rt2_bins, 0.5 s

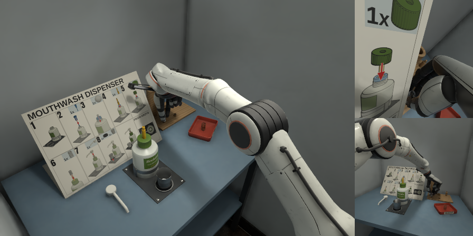R 857 -221 53, 0 0 -100, 59 -80 -1, 8, tips 21 50 176, 34 81 178, 9 80 177, -14 58 81, -31 59 73. Camera 187 356 733, 56 -55 -62, -69 -73 3

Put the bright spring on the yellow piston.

0 109 154 178 128 128 121 255 128 128 128 128 128 128 128 128 128 128 131 127 128 128 128
